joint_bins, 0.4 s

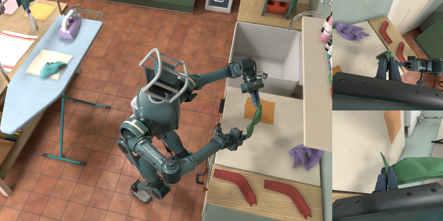R joints 104 16 -98 95 -91 26 -93, 488 161 998, 29 81 -51, -15 56 81, 4. L joints 92 59 -38 107 91 -94 31, 469 256 1173, 65 -38 -66, -37 -92 16, 7. Torso joints 282. Base. Camera 739 -856 2458, -37 49 -79, 79 61 0

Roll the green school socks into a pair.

122 125 127 127 116 126 192 10 110 142 134 132 138 141 128 15 128 128 128 128
